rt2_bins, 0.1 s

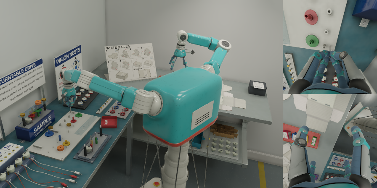R 341 -374 243, 1 1 -100, 0 100 1, 126, tips 0 -73 123, 72 0 123, 0 72 123, -72 0 123. L 630 332 62, 0 0 -100, 13 99 0, 0, tips 0 7 123, 6 0 123, 0 -7 123, -7 0 123. Base. Camera -705 1066 925, 62 -64 -46, -70 -71 5

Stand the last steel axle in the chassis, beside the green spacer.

0 128 128 128 128 128 128 0 128 128 128 128 128 128 128 128 128 128 128 128 128 128 132 128 128 128 255 128 128 128 128 128 128 128 128 128 128 128 128 128 128 128
